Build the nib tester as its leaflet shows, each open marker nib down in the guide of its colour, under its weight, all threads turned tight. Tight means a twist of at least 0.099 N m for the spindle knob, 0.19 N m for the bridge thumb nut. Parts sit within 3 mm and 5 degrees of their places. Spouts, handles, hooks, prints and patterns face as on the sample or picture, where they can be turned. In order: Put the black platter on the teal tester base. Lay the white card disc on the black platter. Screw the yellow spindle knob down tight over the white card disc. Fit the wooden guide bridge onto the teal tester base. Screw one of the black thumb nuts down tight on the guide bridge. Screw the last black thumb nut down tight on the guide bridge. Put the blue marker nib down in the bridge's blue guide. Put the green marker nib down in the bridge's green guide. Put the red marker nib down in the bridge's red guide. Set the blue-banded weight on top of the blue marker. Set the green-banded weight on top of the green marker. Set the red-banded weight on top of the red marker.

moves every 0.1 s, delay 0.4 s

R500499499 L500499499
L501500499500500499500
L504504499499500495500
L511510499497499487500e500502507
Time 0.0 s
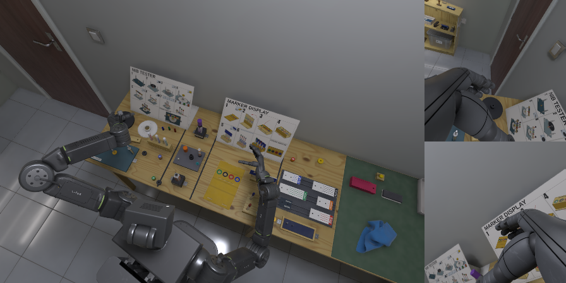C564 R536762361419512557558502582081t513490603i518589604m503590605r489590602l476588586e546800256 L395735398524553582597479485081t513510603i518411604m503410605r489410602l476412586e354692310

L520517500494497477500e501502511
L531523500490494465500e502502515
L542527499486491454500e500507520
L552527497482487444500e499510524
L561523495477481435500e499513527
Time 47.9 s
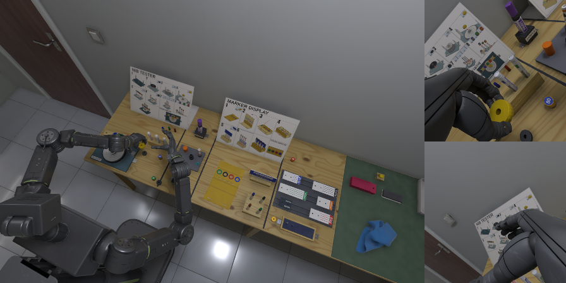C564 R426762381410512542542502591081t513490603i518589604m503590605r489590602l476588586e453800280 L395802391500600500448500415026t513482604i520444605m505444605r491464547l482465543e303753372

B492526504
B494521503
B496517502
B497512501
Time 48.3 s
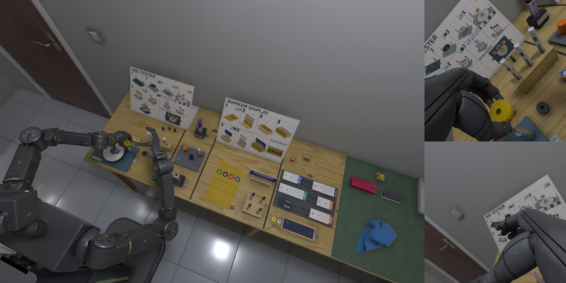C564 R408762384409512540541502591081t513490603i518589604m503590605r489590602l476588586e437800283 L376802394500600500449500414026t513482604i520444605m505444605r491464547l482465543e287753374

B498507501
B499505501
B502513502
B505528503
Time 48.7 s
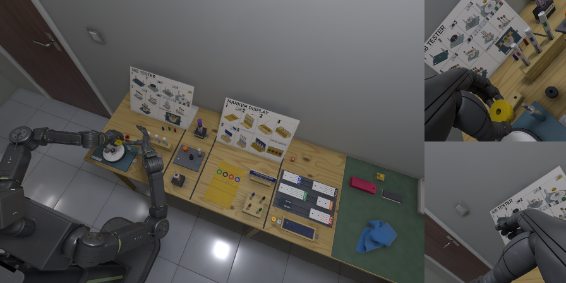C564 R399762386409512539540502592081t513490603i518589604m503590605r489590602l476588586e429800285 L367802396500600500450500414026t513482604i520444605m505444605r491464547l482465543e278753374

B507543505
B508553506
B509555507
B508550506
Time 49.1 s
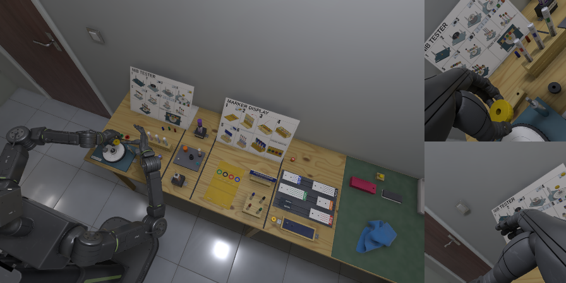C564 R396762387409511539540502592081t513490603i518589604m503590605r489590602l476588586e424800288 L364801396500600500450500413026t513482604i520444605m505444605r491464547l482465543e273753377

B506537505
B503520503
hold
hold
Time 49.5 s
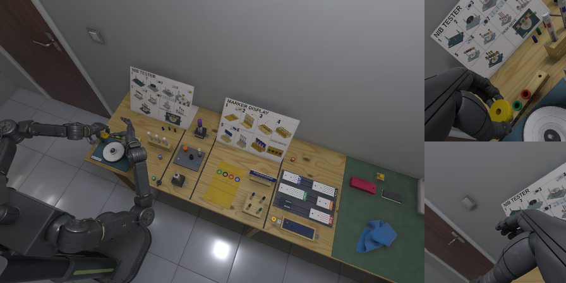C564 R373762401408512537538502593081t513490603i518589604m503590605r489590602l476588586e405800301 L341802410501600500452500413026t513482604i520444605m505444605r491464547l482465543e252753387

hold
hold
hold
hold
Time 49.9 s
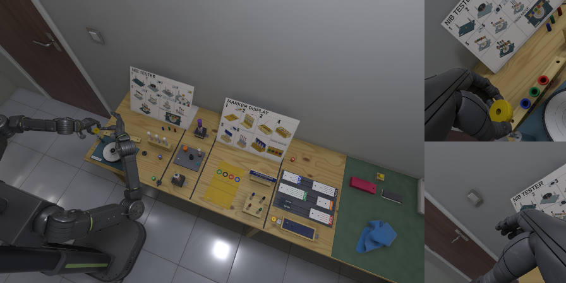C564 R367762404408512537537502593081t513490603i518589604m503590605r489590602l476588586e401800304 L334802413500600500452500412026t512482604i520444605m505444605r491464547l482465543e247753389

hold
hold
hold
hold
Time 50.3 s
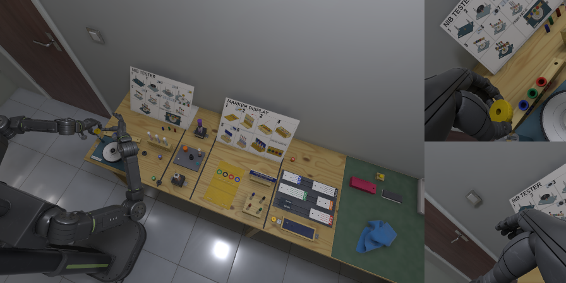C564 R367762404408512537537502593081t513490603i518589604m503590605r489590602l476588586e401800304 L335802413500600500452500412026t512482604i520444605m505444605r491464547l482465543e247753389

hold
R500501499499500498500 L501502497
R502503498499500496500 L504506493e506498501
R506507497497500492500 L509514487e513496502
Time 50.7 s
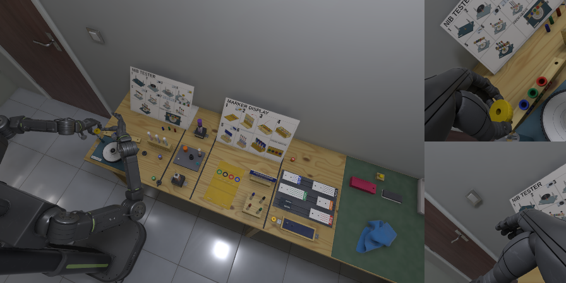C564 R367762404408512537537502593081t513490603i518589604m503590605r489590602l476588586e401800304 L335802413500600500452500412026t512482604i520444605m505444605r491464547l482465543e247753389

R509511496496500488500 L514522482
R513516495494500484500 L519531475
R516519495493500480500 L522536471
R517522494492499478500 L522536471
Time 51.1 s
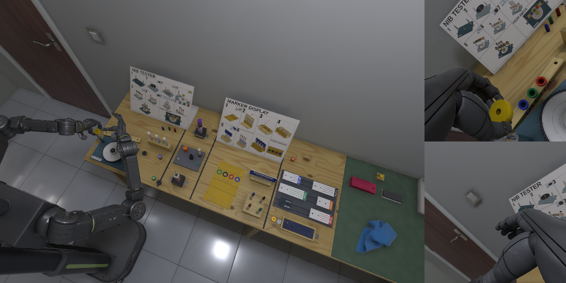C564 R368763404408515537537502593081t513490603i518589604m503590605r489590602l476588586e402799304 L335803412500600500452500412026t512482604i520444605m505444605r491464547l482465543e248752389

R517522494492499477500 L520531474
R517523494491499477500 L515523480e521512497
R516523494491500477500 L509516486e515502499
R516523495491500477500 L504508493
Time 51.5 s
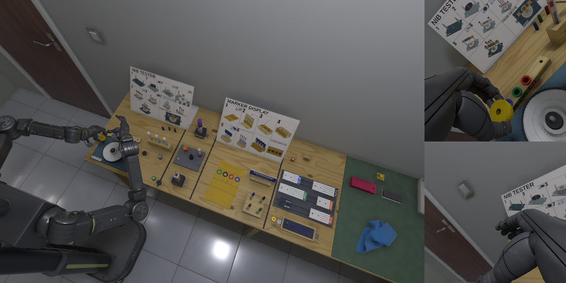C564 R372769403413534535538502593081t513490603i518589604m503590605r489590602l476588586e408795302 L342813404500600500452500412026t512482604i520444605m505444605r491464547l482465543e256758389

R515523495492500477500 L501503497
R516523495492499477500
R515523495492499477500
R513520495492499480500e512482501
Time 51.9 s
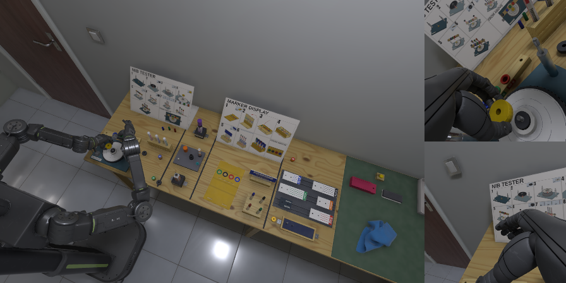C564 R378778401425559529537501593081t513490603i518589604m503590605r489590602l476588586e413790301 L347821398500600500452500412026t512482604i520444605m505444605r491464547l482465543e262760389

R511517496493500483500e513480500
R508512496495500487500e512481500
R505508497497500491500e508487500
R502504498e504493501
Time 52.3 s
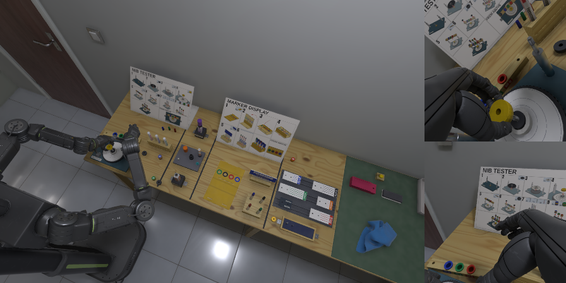C564 R385787399443579522537500593081t513490603i518589604m503590605r489590602l476588586e416785301 L347822398500600500452500412026t512482604i520444605m505444605r491464547l482465543e262760389

Re501497501
R499500499500500499500
hold
hold
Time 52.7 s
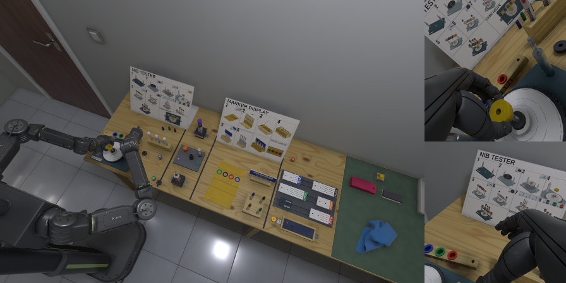C564 R388791398455587517537501593081t513490603i518589604m503590605r489590602l476588586e420780300 L347822398500600500452500412026t512482604i520444605m505444605r491464547l482465543e262760389

hold
hold
hold
R498498499 L498500499
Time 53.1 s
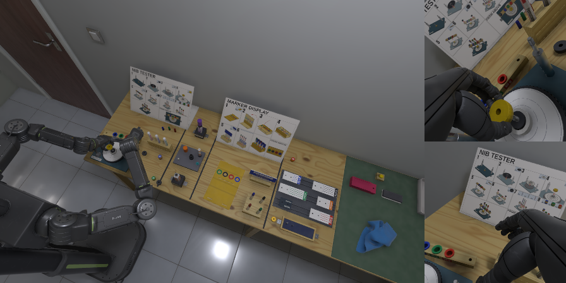C564 R388792398456588517537500593081t513490603i518589604m503590605r489590602l476588586e420780300 L347822398500600500452500412026t512482604i520444605m505444605r491464547l482465543e262760389

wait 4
L499501500
L499503500
L499505500499500501500
L500506500
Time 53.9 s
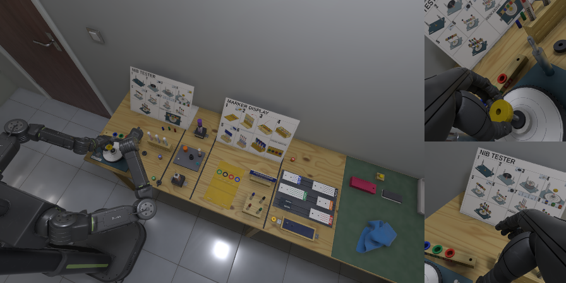C564 R388792398456588517537500593081t513490603i518589604m503590605r489590602l476588586e420780300 L347822398500600500452500412026t512482604i520444605m505444605r491464547l482465543e262760389

L500506500m500512495
L500506500
L499506500500500501500
L499506500
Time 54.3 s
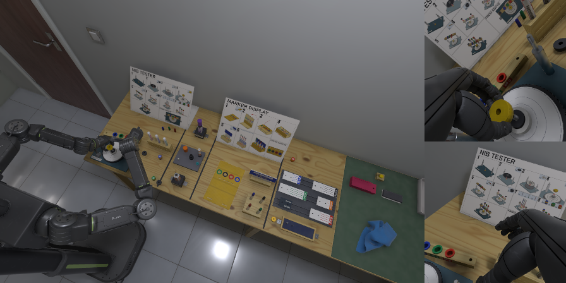C564 R388792398456588517537500593081t513490603i518589604m503590605r489590602l476588586e420780300 L347823398499600499452499412026t512482604i520444605m505444605r491464547l482465543e262761388

L500506500499500501500
L500506500
L500505500
L499506499
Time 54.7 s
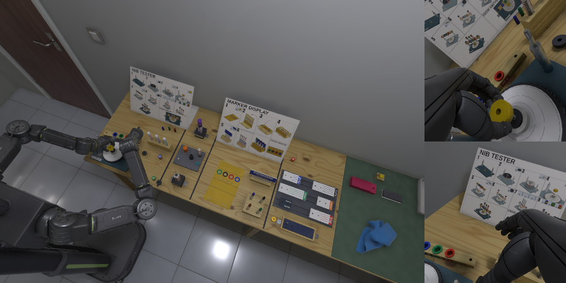C564 R388792398456588517537500593081t513490603i518589604m503590605r489590602l476588586e420780300 L347826398498600499452498412026t512482604i520444605m505444605r491464547l482465543e263762388

L499506499
L499506499
L499506499
L499505499
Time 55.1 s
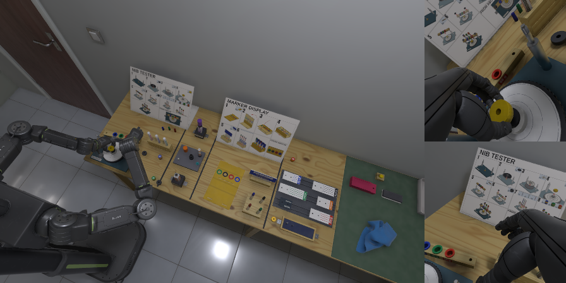C564 R388792398456588517537500593081t513490603i518589604m503590605r489590602l476588586e420780300 L348828398498600498452497412026t512482604i520444605m505444605r491464547l482465543e264763388

hold
hold
L499500499
hold
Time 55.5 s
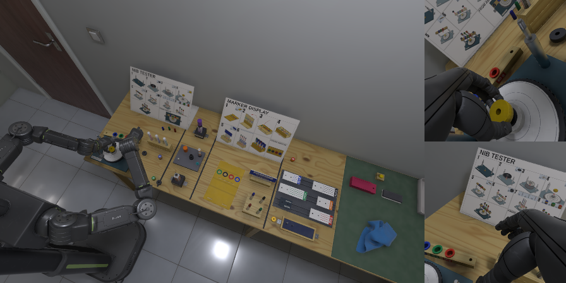C564 R388792398456588517537500593081t513490603i518589604m503590605r489590602l476588586e420780300 L348830398498600498452497412026t512482604i520443605m505444605r491464547l482465543e264765387

hold
L499500499500507500500
L499500499500513500500
L499500499500519500500
L499500499500521500500e491491503
L499499498500521500500
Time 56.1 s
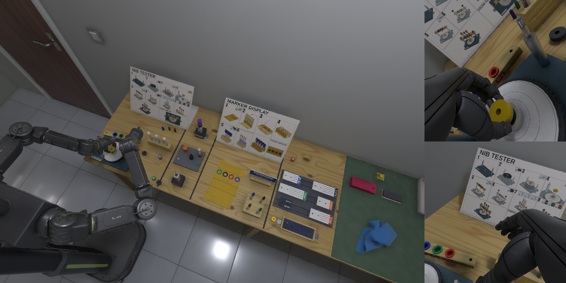C564 R388792398456588517537500593081t513490603i518589604m503590605r489590602l476588586e420780300 L348830398498600498452498412026t512483604i520444605m505444605r491464547l482465543e264765387

L499499498500521500500
L499499498500521500500
L499500498500522500500
L498500499499521500500
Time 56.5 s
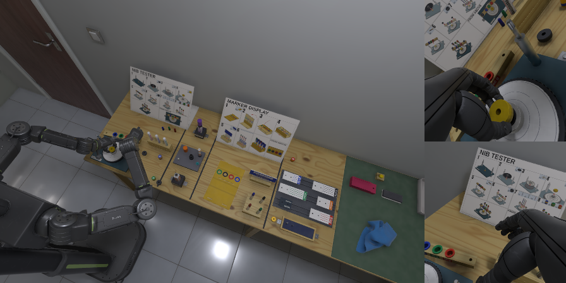C564 R388792398456588517537500593081t513490603i518589604m503590605r489590602l476588586e420780300 L348830398497600499435498424026t512483604i520444605m505445605r491464547l482465543e261762388

L498499499499520500500
L498499499500514500500
hold
R498499499
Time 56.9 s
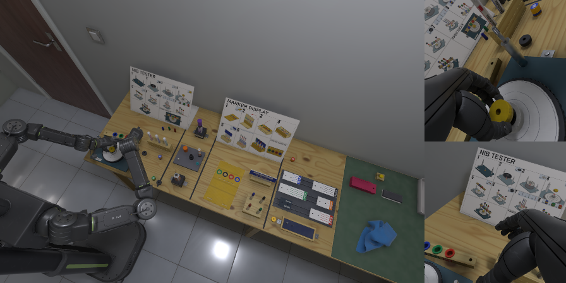C564 R388792398456588517537500593081t513490603i518589604m503590605r489590602l476588586e420780300 L348830398497600500418498443026t512482604i520443605m504444605r491464547l482465543e258760389

hold
hold
L497500499499500499500t501488498i499506499m500507498
L496500498499500498500t499500500i500501500m500501500
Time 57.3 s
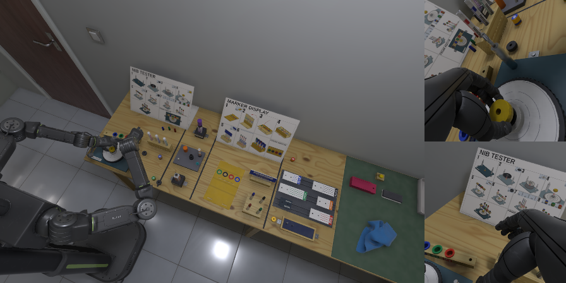C564 R388792398456588517537500593081t513490603i518589604m503590605r489590602l476588586e420780300 L348830398497600500410498456026t513482604i520443605m504444605r491464547l482465543e257758389

L492500496t500501500i500499500m500499500
L489500493500500498500t500502500i500499500m500499500
L491501488t500503500i500499500m500499500e493502499
L495501482t500504500i499501499m500501499e497503499
L496501479t500506500i499497499m500498498r500501503l500500501e500504499
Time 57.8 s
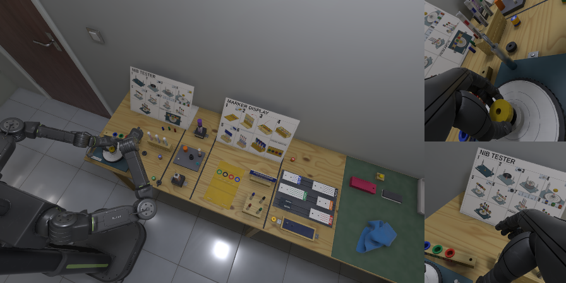C564 R388792398456588517537500593081t513490603i518589604m503590605r489590602l476588586e420780300 L348830398499600500410499457028t513483605i520442606m504443606r491464547l482465543e256758389

L494501479t500504500m501501498l500502505e498505499
L490501484t500502500m501504498r500502506l500501504e494504499
L486501489m501507498r500500504l500501502e491502499
L483500496t500499500m500509498r500500502l501501502e488499499
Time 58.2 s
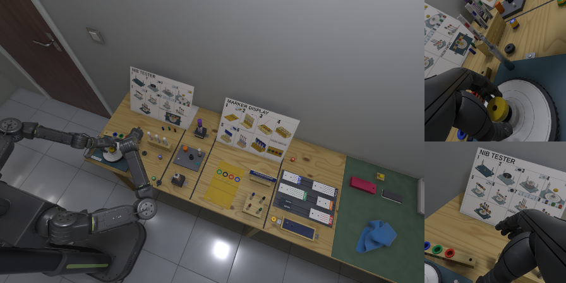C564 R388792398456588517537500593081t513490603i518589604m503590605r489590602l476588586e420779300 L346830395501600500410501457039t512486604i520437606m504431607r491464547l482465543e254759389

L481500503m499509498r500500502l501501502e486497499
L481500510m498508499
L482500517500498501500m497506500
L485501523m496505500r500500502l500500501
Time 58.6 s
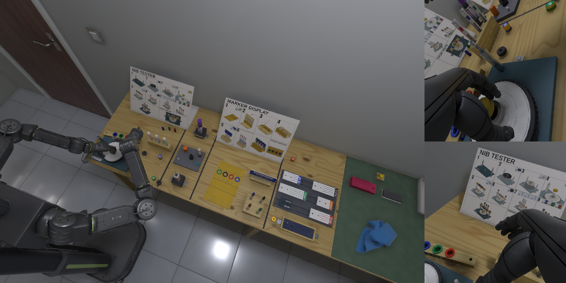C564 R388792398456588517537500593081t513490603i518589604m503590605r489590602l476588586e420780300 L344830389500600500410500457045t512489604i520433605m507428605r492466552l482466547e251760388

L490501524m497497502l500500501
L496502523m498496502
L502501520i500492501m499495501
L508501515i500490501m501496501
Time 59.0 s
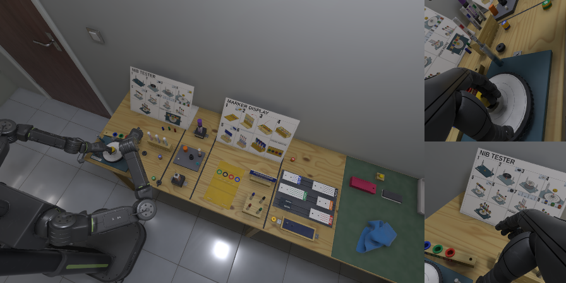C564 R388791397456588517537500593081t513490603i518589604m503590605r489590602l476588586e420780301 L338830391500600500410500457038t512488604i520434605m506441603r492466554l482467549e246758388

L512501510i501489501
L516501502i501488501m501498500
L517500496i502491500
L517500489i502495500
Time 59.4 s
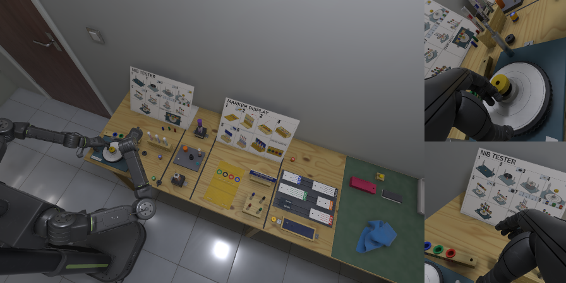C564 R387792398456588517537500593081t513490603i518589604m503590605r489590602l476588586e420780301 L336830399500600500410500456037t512488605i519440605m504436605r492466555l482467550e246757389

L515499484i502499500e516502501
L511499480i502502500
L507499479i501504500
L502499478i500505500
